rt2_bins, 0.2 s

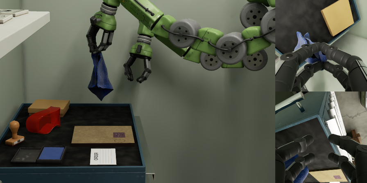R 555 -196 124, 20 29 -94, -95 28 -12, 24, tips 18 -20 147, 18 20 147, -18 20 146, -18 -19 147. L 702 -48 265, 31 -15 -94, 83 -45 34, 0, tips 19 3 147, 18 -6 148, -18 -3 147, -18 11 146. Camera 483 1643 518, 3 -97 -24, -100 -4 2

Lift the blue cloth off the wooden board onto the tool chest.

0 123 135 129 130 118 104 207 128 128 128 128 128 128 128 128 128 128 128 128 125 129 127 122 133 151 255 128 128 128 128 128 128 128 128 128 128 128 128
